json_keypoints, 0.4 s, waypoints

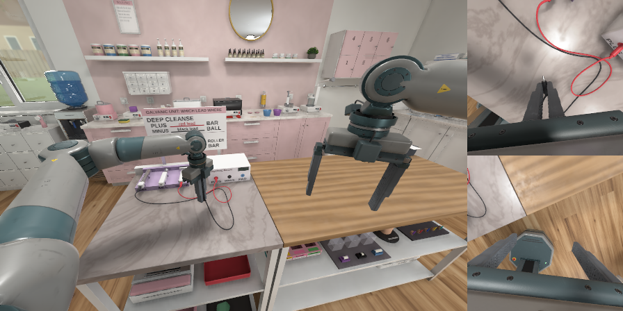R 512 -100 279, 0 0 -100, 0 -100 0, 128. L 562 349 76, -1 -1 -100, 99 -15 -1, 11. Base. Camera 140 35 548, 82 33 -47, 37 -93 0
{"right": {"points": [512.7, -100.1, 398.6, 512.5, -26.5, 278.4, 512.4, -174.5, 278.8]}, "left": {"points": [563.2, 350.1, 196.3, 576.8, 347.0, 76.1, 546.6, 351.7, 76.5]}, "base": [0.0, 0.0, 0.000]}

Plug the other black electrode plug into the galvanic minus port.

{"right": {"points": [512.3, -100.3, 398.5, 512.2, -26.5, 278.4, 512.2, -174.5, 278.6]}, "left": {"points": [668.5, 308.5, 195.6, 675.8, 302.2, 75.6, 660.6, 315.1, 75.6]}, "base": [0.1, 0.1, 0.000]}
